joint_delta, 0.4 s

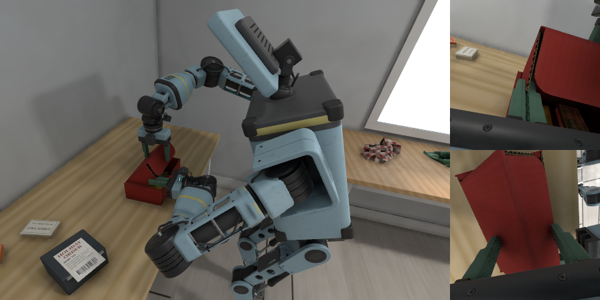R joints 130 6 -113 79 -67 75 -24, 514 -2 152, -6 -1 -100, -100 1 6, 76. L joints 78 29 -101 121 -36 -99 99, 491 94 107, 100 4 -8, 5 -100 4, 2. Torso joints 428. Base. Camera 159 728 716, 10 -84 -54, -98 -19 11

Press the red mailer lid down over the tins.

R494500500493503502494494 L499503499505497503504520
